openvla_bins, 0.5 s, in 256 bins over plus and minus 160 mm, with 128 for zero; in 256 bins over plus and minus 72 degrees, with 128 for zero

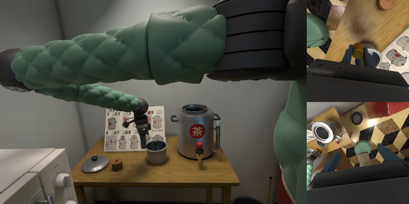R 542 -358 768, 8 97 25, 96 -1 -27, 110. L -53 224 908, 8 96 25, -25 -23 94, 29. Base. Camera 595, -8 -96 -25

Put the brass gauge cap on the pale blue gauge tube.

128 128 129 128 128 128 255 196 66 103 130 139 131 1 128 128 128
